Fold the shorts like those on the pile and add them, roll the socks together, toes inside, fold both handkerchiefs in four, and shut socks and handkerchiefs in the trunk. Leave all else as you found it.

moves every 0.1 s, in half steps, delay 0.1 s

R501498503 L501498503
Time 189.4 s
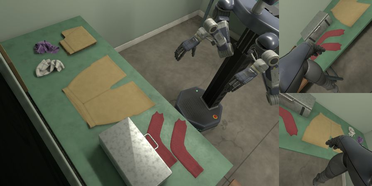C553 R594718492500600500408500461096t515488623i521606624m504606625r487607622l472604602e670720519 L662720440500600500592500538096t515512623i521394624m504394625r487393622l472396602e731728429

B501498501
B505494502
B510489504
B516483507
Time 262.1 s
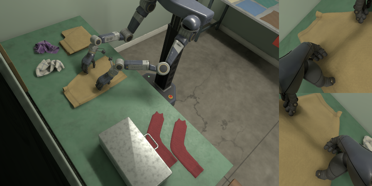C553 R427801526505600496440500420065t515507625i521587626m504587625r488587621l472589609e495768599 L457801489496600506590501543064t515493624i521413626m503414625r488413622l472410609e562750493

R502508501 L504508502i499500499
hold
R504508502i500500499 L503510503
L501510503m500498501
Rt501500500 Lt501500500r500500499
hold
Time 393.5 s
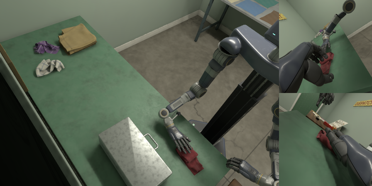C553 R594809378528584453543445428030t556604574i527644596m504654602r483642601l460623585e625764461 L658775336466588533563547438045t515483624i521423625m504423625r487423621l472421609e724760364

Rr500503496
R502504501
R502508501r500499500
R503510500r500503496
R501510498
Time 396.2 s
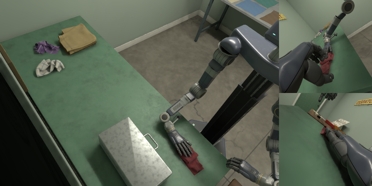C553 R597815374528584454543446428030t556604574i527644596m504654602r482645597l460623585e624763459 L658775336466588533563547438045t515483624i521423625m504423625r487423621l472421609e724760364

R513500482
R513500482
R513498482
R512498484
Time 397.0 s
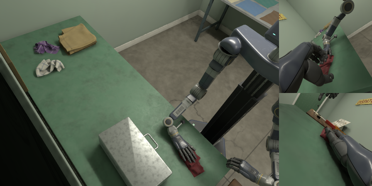C553 R602816365529584454543446428030t556604574i527644596m504654602r482645597l460623585e624763456 L658775336466588533563547438045t515483624i521423625m504423625r487423621l472421609e724760364

R511498486
hold
hold
hold
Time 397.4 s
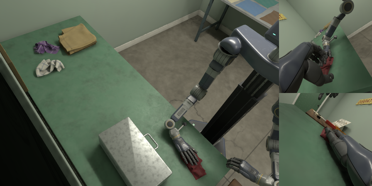C553 R604816362528584454543446428030t556604574i527644596m504654602r482645597l460623585e624762455 L658775336466588533563547438045t515483624i521423625m504423625r487423621l472421609e724760364

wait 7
R500500500
R500502500
R502504501
R502506501
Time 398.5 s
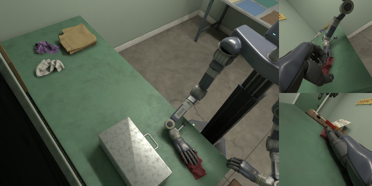C553 R604816362528584454543446428030t556604574i527644596m504654602r482645597l460623585e624762455 L658775336466588533563547438045t515483624i521423625m504423625r487423621l472421609e724760364

R500506503
hold
hold
R502500501500498500500i500500501
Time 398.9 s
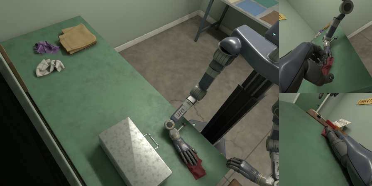C553 R604817362528584453543445428030t556604574i527644596m504654602r482645597l460623585e624762454 L658775336466588533563547438045t515483624i521423625m504423625r487423621l472421609e724760364

hold
Ri500499501
Ri501500500
R495498506
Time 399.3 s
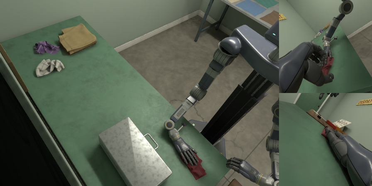C553 R604817362529584454544445429030t556604574i527644597m504654602r482645597l460623585e623762454 L658775336466588533563547438045t515483624i521423625m504423625r487423621l472421609e724760364

R485498516i500499501
R476500525i500499500
R474500528i500499500
R474500528i500499500
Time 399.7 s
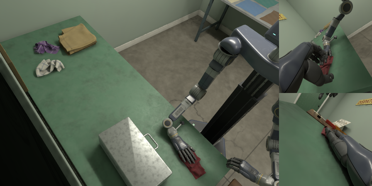C553 R601817365529584454544445429030t556604574i527644596m504654602r482645597l460623585e623762455 L658775336466588533563547438045t515483624i521423625m504423625r487423621l472421609e724760364

R475498526
R475498526i499499501
R475498526i499499501
R475500526
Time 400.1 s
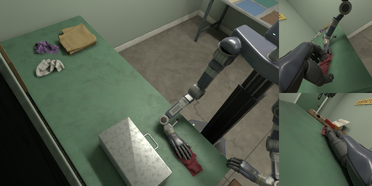C553 R595817371529584454544445429029t556604574i527643597m504654601r482645597l460623585e621761456 L658775336466588533563547438045t515483624i521423625m504423625r487423621l472421609e724760364

R474500528502502501500i500499502
R474498528
R475498526500500500500i500500501
R475500526
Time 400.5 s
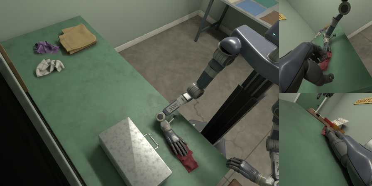C553 R589817377528584454544446428029t556604574i527642598m504654601r482645597l460623585e619761457 L658775336466588533563547438045t515483624i521423625m504423625r487423621l472421609e724760364

R475500526
R479500522
Ri500500499
R499498504
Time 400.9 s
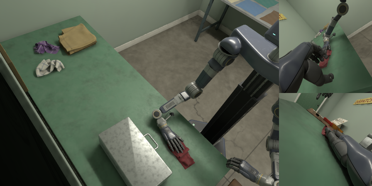C553 R585817381528584454544446428030t556604574i527643598m504654601r482645597l460623585e616760457 L658775336466588533563547438045t515483624i521423625m504423625r487423621l472421609e724760364

hold
Ri500501500
hold
R502490501
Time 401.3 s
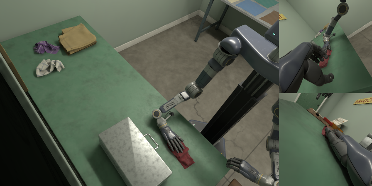C553 R585817381528584454544446428030t556604574i527644596m504654601r482645597l460623585e616760457 L658775336466588533563547438045t515483624i521423625m504423625r487423621l472421609e724760364

R500466500
R502446501502500501500
R502440501505500504500
R504440498511502506500
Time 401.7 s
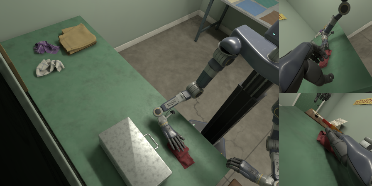C553 R585809381528585455544447427030t556604574i527644597m504654602r482645597l460623585e618761459 L658775336466588533563547438045t515483624i521423625m504423625r487423621l472421609e724760364

R509442492514502508500
R512444487517502510500
R518446483519502512500
R521446478519500512500
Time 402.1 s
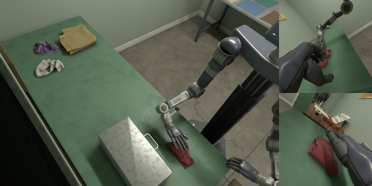C553 R586797379521591465546459421030t556604574i527644597m504654602r482645597l460623585e622763460 L658775336466588533563547438045t515483624i521423625m504423625r487423621l472421609e724760364

R525448474520500510500
R528448469520502510500
R531450466520502513500
R533452462520502513500
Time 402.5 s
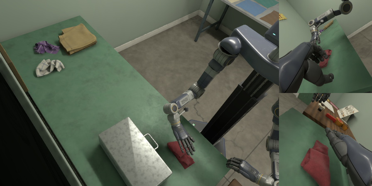C553 R592786373512597480548476416030t556604574i527644597m504654602r482645597l460623585e621762458 L658775336466588533563547438045t515483624i521423625m504423625r487423621l472421609e724760364

R538454459519502512500
R535462464516500509500
R519480482
R504494498502500501500
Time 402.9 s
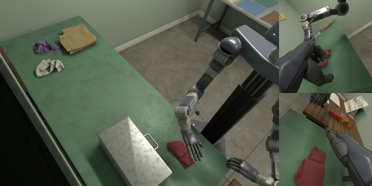C553 R598777365504600493549492413030t556604574i527644597m504654601r482645597l460623585e617759451 L658775336466588533563547438045t515483624i521423625m504423625r487423621l472421609e724760364

R499500504
hold
Rt501499500i500499501
Rt515487508i499492508m500495505r500499501
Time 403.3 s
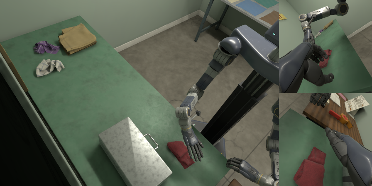C553 R598777365504600493549492413030t556604574i527644597m504654602r482645597l460623585e617758450 L658775336466588533563547438045t515483624i521423625m504423625r487423621l472421609e724760364

Rt523460526i497484515m500484514r501491509l501498503
Rt507431542i495470522m500466520r503481516l504493508
Rt467413543i496470519m500465517r504475518l508488513
Rt444424525m500474508r504473515l509487512
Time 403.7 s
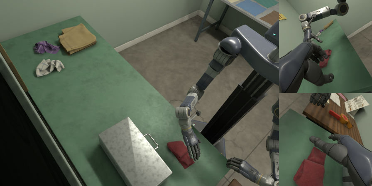C553 R598777365504600493549492413057t574553608i523620617m504628620r484631610l463619591e617758450 L658775336466588533563547438045t515483624i521423625m504423625r487423621l472421609e724760364

Rt454453507i499491504m500485503r502482508
Rt474478498r501489504l503495504
Rt490490498l502496503
Rt494495498
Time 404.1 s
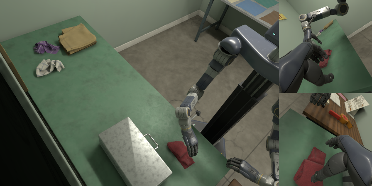C553 R598777365504600493549492413096t520491624i521606624m504607625r487608621l470607601e617758450 L658775336466588533563547438045t515483624i521423625m504423625r487423621l472421609e724760364

hold
Rt498499500
hold
hold
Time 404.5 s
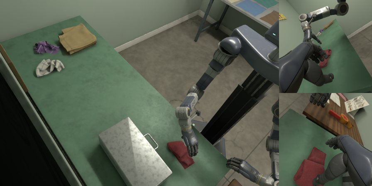C553 R598777365504600493549492413096t515487623i521606624m504607625r487607622l472604602e617758450 L658775336466588533563547438045t515483624i521423625m504423625r487423621l472421609e724760364

hold
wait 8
R501506498505498504500t500504501i500496501m500496500r500496500l500498501
R499512494510496507500t500507501i500492501m500495500l500497502
R500514493511496508500m500495500r500496500
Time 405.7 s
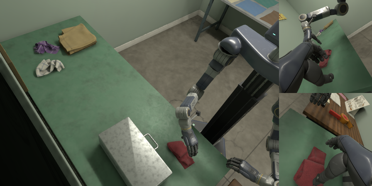C553 R598778365503600494549493413096t515489623i521605624m504606625r487606622l472604603e616758450 L658775336466588533563547438045t515483624i521423625m504423625r487423621l472421609e724760364

R500514493513496510500t499507500i500494500m500494500r500496500l500496502
R501514496514496508500i500496500m500494500r500496500
R501512496512496507500t500506500i500494500m500495500r500492500l500494503
R501514496511496508500t500505500i500495500m500495500r500496500l500494503
